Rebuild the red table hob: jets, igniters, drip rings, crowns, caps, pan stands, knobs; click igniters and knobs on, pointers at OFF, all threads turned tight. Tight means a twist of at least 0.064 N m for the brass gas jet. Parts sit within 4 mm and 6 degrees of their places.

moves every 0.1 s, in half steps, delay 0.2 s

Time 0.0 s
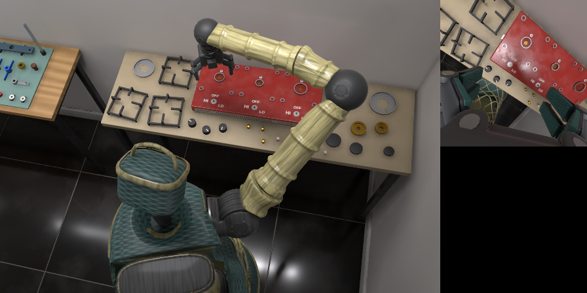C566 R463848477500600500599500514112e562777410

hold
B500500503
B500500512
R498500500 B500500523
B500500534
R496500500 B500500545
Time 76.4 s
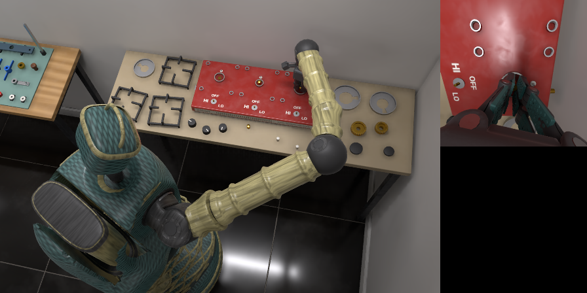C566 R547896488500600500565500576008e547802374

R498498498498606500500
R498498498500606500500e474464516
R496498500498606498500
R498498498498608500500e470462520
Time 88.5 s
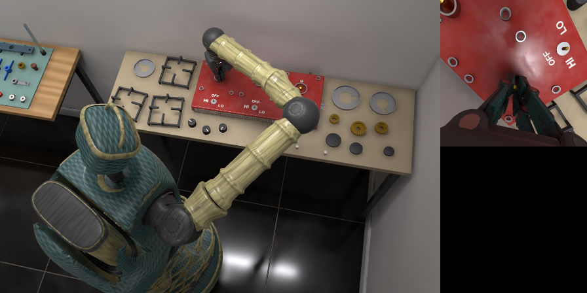C566 R465896506500600500406500465008e534815412

R500502500500604500500
R500502500500604500500e484466498
R500502500500604500500
R500502500500606500500e478462502
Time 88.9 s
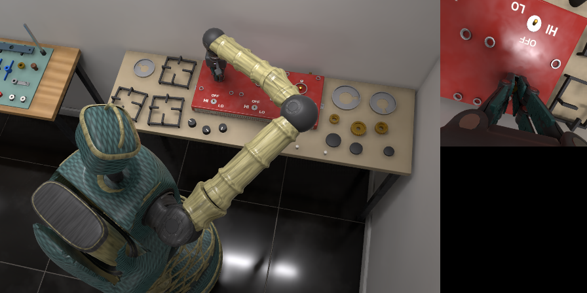C566 R465896506499600500408499539008e531809411

R500502500498606498500
R500502500498604498500e474460502
R500502500500602498500
R500502500500604500500e470458502
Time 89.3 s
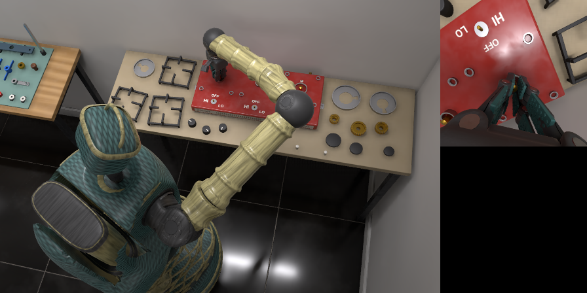C566 R464896506500600500464500593008e526800411

R500502500500606500500e468458502
R500502500500610498500
R502502500498610498500e456452503
R502502500498608500500
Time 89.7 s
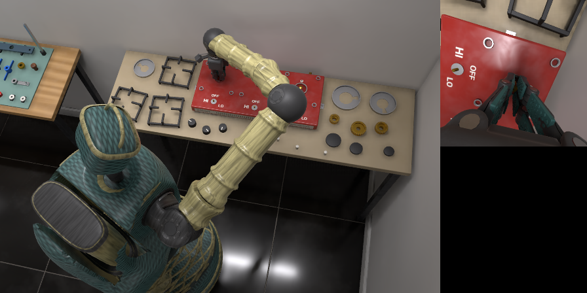C566 R464896506499600500542500591008e519789411

R502500500500608498500e450450503
R502500500500610498500
R502500500498608498500
R502500500498608498500e434450507
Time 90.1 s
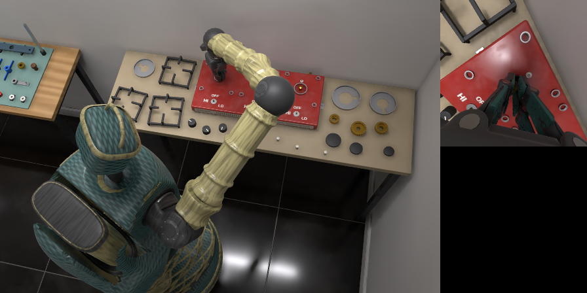C566 R464896506499600500596501529008e508779412

R502500500500610498500
R502500500500608498500e424454507
R502500500498608498500
R502498500498610498500e414460511
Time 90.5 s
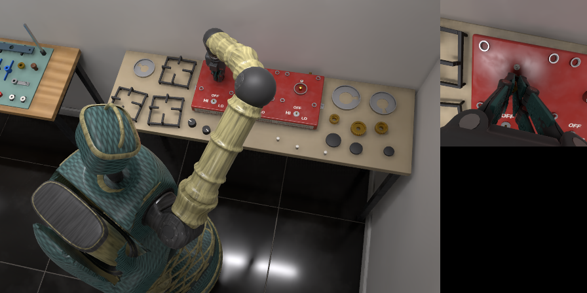C566 R464896506499600500586501449008e493769413

R504498500500610498500
R504498500500608496500e410468513
R504498500498608496500
R504498500500604498500
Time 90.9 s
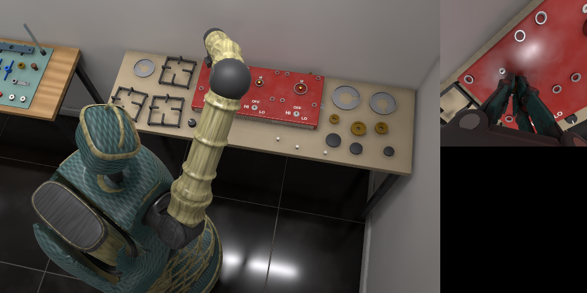C566 R464896506499600500519501402008e475761416

R504498500500598498500
R504496500500592498500e438492509
R504496500500590496500e470496502
R504494500500590496500e482496502
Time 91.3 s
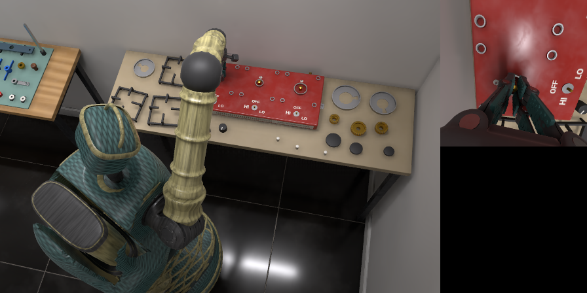C566 R464897506499600500445499417008e459758418

R504492500500590498500e488496500
R504492500500590498500e496496498
R504490500500570498500e500498496
R504490500500532500500
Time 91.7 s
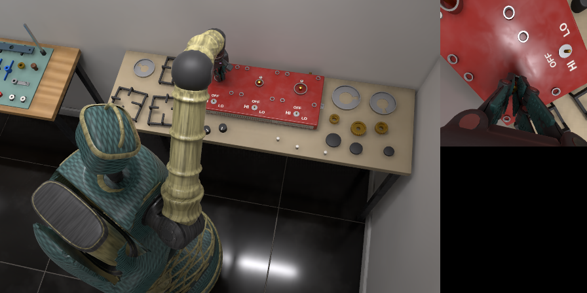C566 R464897506499600500404499471008e457758418

hold
R504490500500500498500
hold
hold
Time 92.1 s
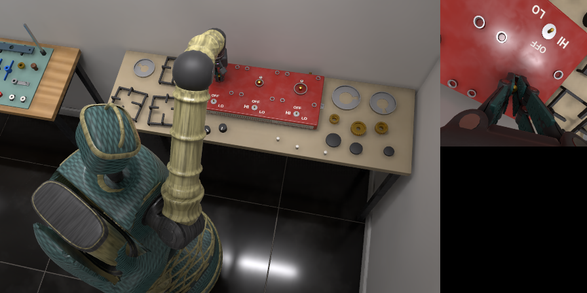C566 R464897506499600500400499494008e457758418

R500498498500500500500
hold
hold
hold
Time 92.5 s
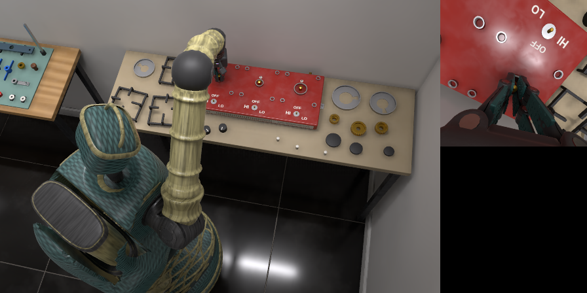C566 R464897506499600500400499496008e457758419

R500500500500500500500
hold
hold
hold
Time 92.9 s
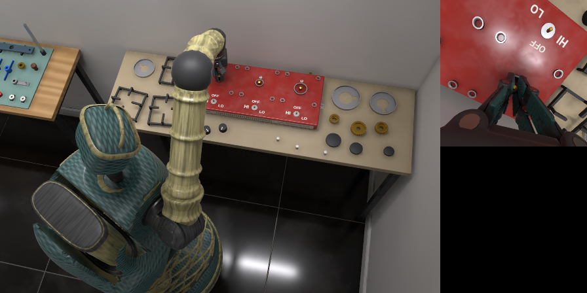C566 R464897506499600500400499496008e457758419

R500500500500498500517
hold
hold
hold
R498498500500486498500
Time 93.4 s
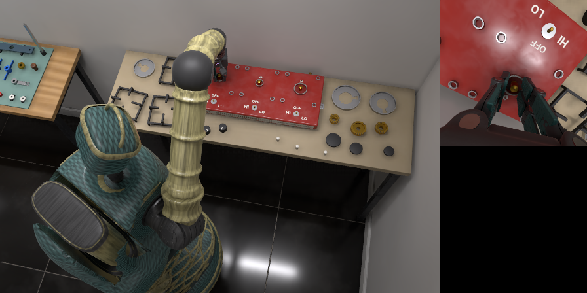C566 R464897506499600500400499496026e457758419

R502494500500446498500
R504492498500408500500e576508483
R504496498500394500500e594516483
R502500500500392500500
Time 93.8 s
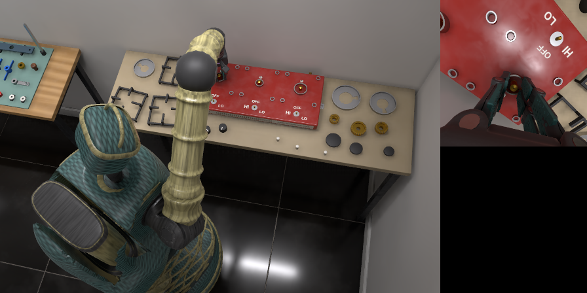C566 R464896506500600500409500459026e465759417

R498500502500392500500e590528489
R498500500500392502500
R500500498498392502500e584538491
R500500500498392500500e580542493
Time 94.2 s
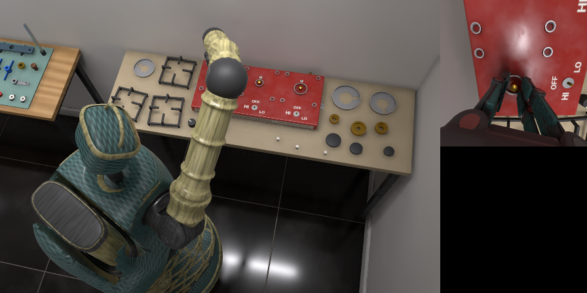C566 R464895506500600500469500405026e485764414

R498500502500392500500
R498502500500394500500e572546493
R498502498500394502500
R500502500500392502500e564552495
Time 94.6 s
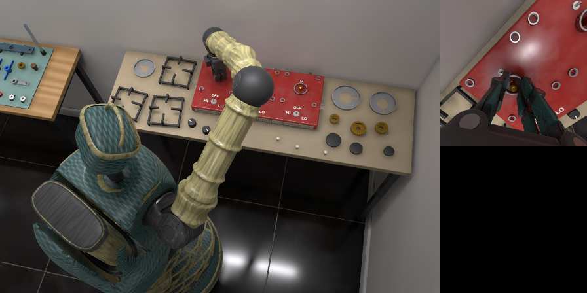C566 R464895506500600500550500413026e502774412

R498500502500392500500e558552497
R498500500500392500500
R500500500500392500500e548550497
R498500500500392500500
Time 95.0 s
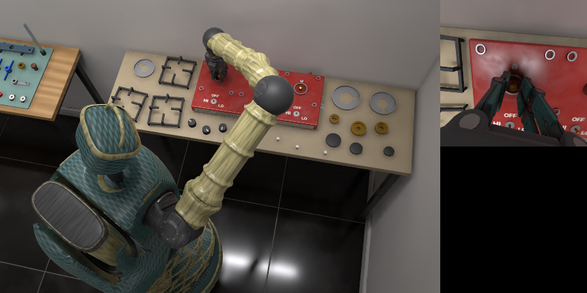C566 R465895506500600500598500478026e515785411

R498502500500392500500e540550501
R498500500500392500500
R500500500500392500500e534548500
R500500500500392500500
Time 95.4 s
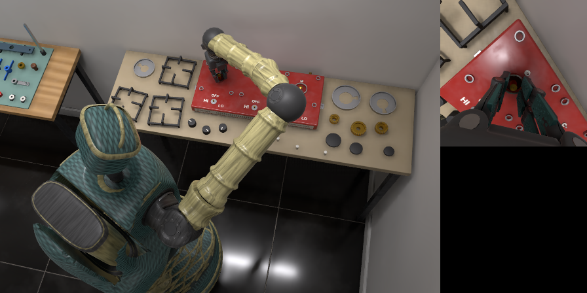C566 R465895506500600500582500557026e523795411

R500502500500396502500e526544500
R498500500500398500500e524544502
R498500500500396500500
R498500500500396500500e518536502
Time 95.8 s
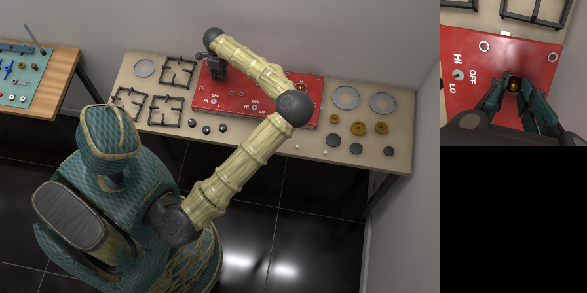C566 R465895506500600500515500599026e530805411

R498500500500398500500
R500500500500398500500e516536502
R500500500500396500500
R500502500500396500500e514534500
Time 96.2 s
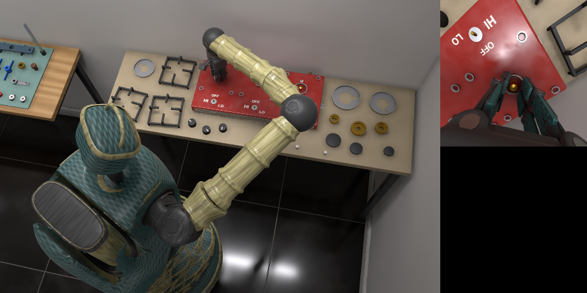C566 R465895506500600500440500580026e533813411

R498500500500398500500e512534502
R498500500500398500500e512534502
R500500500500396500500
R498500500500396500500e508528502
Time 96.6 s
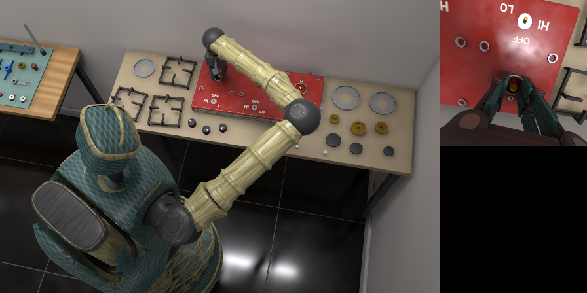C566 R465895506500600500401500514025e536820412

R498500500500422500483
R500502500500464500500
hold
hold
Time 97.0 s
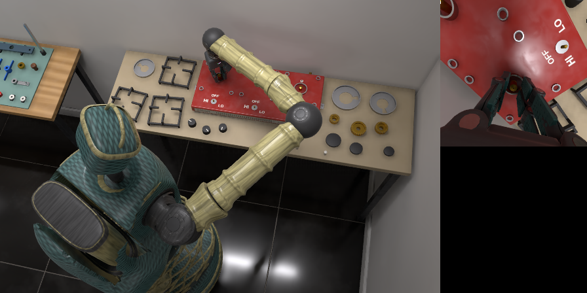C566 R465896506500600500409500459009e537824412

R498498500498524500497
R498498500500566500500e496486500
R498498500500594500500
R498498500500602500500e492474498
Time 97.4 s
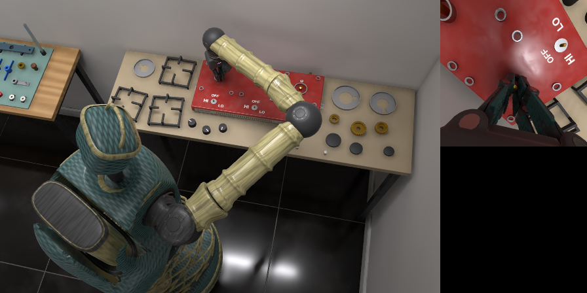C566 R465896506500600500402500481008e537823412

R498498500500602500500
R498498500500602500500e490470498
R498498500500604498500
R498498500500604500500e486468498
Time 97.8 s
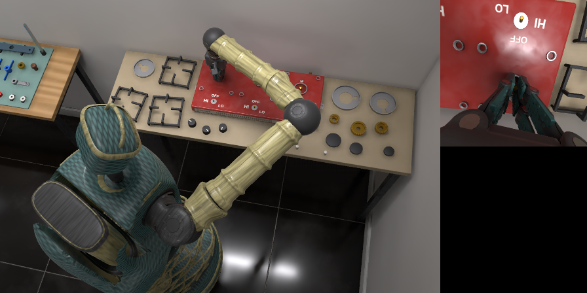C566 R465896506500600500417500556008e535816411

R498498500500602500500
R498498500500602500500e484468500
R498498500500602500500
R498498500500604500500e482464500
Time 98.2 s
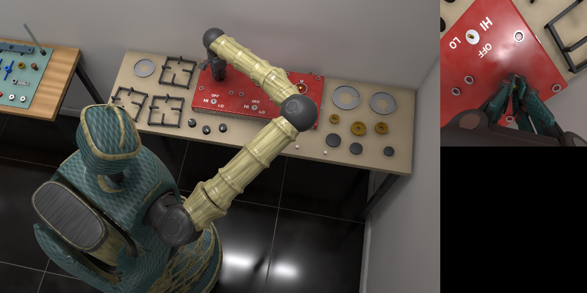C566 R465896506500600500481500598008e531809411

R498498500498602500500
R498498500498604500500e476462500
R498498500500606498500
R498498500500608498500e470456500
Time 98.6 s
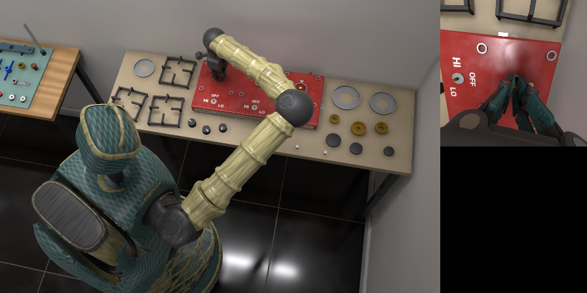C566 R464896506499600500557500582008e527801411

R500498500500606500500
R500498500500606500500e466454502
R500498500498608500500
R500498500498608500500e456452501
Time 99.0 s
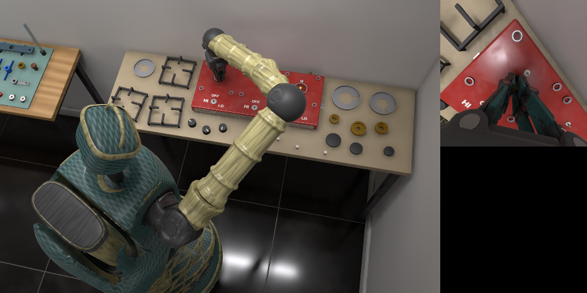C566 R464896506500600500599500515008e520791411

R500498500500610498500e450452503
R500498500500612498500
R500498500500614498500e438446505
R500498500500614498500
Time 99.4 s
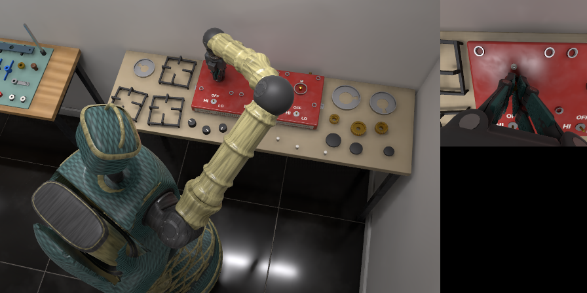C566 R464896506499600500576501435008e509779412

R500498500500612500500e428450507
R500498500498612498500
R500498500498612498500e418456509
R500496500500612498500
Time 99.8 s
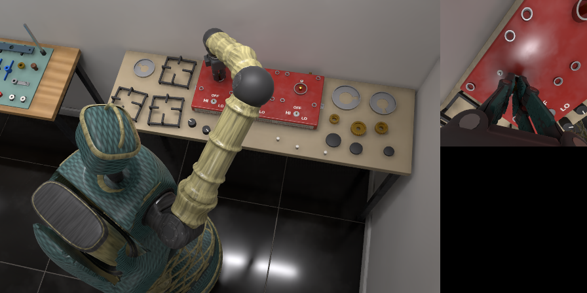C566 R464896506499600500500500400008e493769413

R500496500500612498500e412462509
R500496500500612498500
R500496500500612498500e404472513
R500496500500604498500
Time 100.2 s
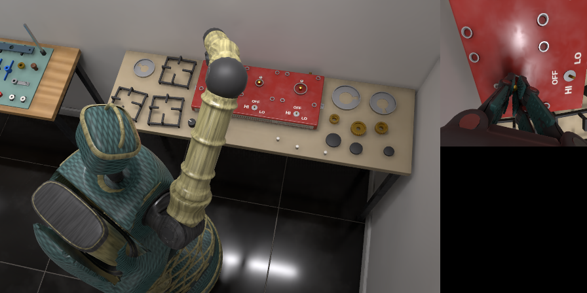C566 R464896506499600500424499436008e474761416

R502496500500566498500
hold
hold
hold
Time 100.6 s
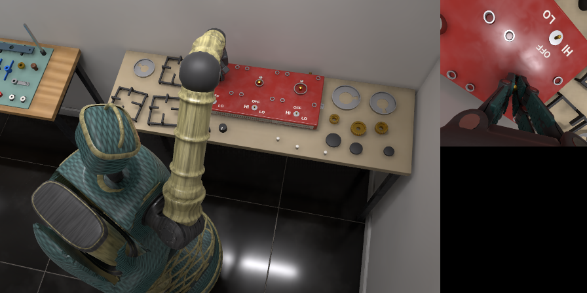C566 R464896506499600500402499481008e462758417

R500500500500500500500
hold
hold
hold
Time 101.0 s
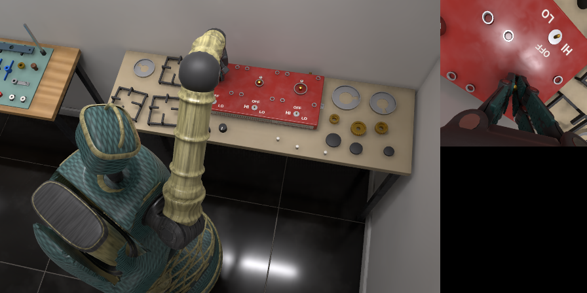C566 R464896506499600500402499482008e462758417

R500500500500500500500
hold
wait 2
R500500500500500500518
hold
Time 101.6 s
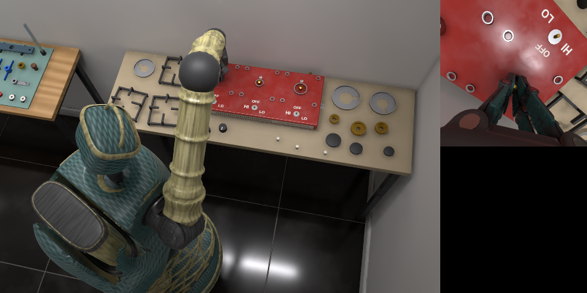C566 R464896506499600500402499482008e462758417

hold
hold
R500498500500488498500
R500498500500446498500
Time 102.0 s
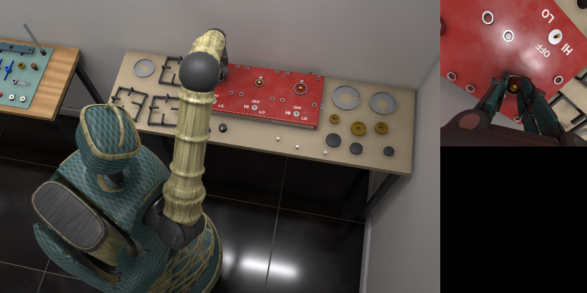C566 R464896506499600500402499482026e462758418

R500498500498408500500e574514489
R502498500500394500500e590522487
R502500498500392500500
R498500498500394500500e588532489
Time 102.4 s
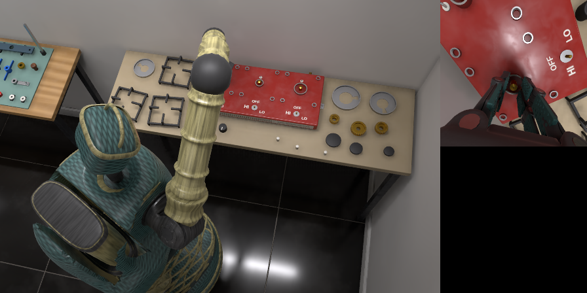C566 R464896507500600500429500430026e475761416

R498500500500394500500
R502500500500392500500e582542491
R500500500500392500500
R498500500500392502500e576550493
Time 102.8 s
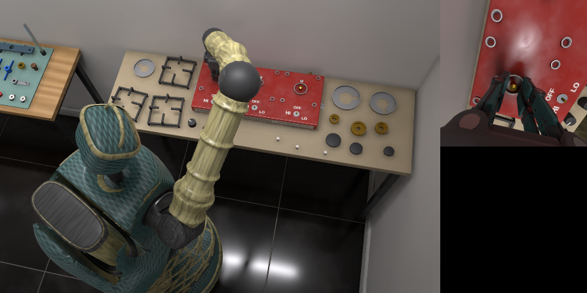C566 R464896506500600500503500400026e493768413

R498500500498392502500
R502502500498394500500e564552497
R500500500500392500500
R498500500500392500500e554550497
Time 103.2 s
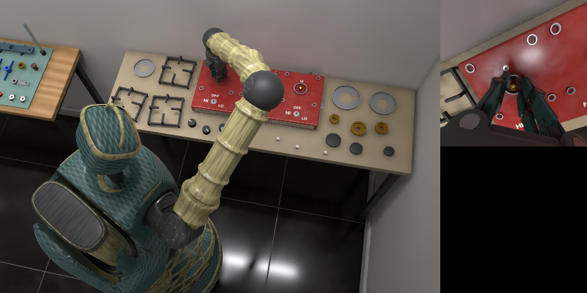C566 R464896506500600500576500435026e508779412

R498500500500394500500
R498502500500394500500e544552499
R498500500500392500500
R500500500500392502500e538548498
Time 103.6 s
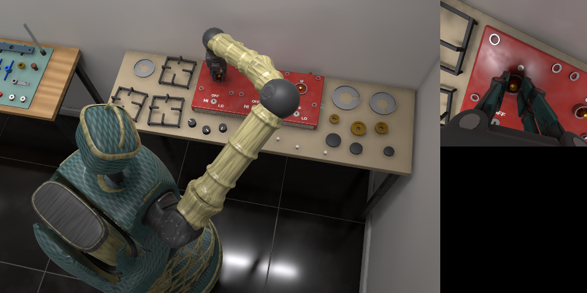C566 R464896506500600500599500512026e519790411

R500500500500392502500e536548500
R500502500500394500500e530546500
R498500500500396500500
R498500500500398500500e522540502
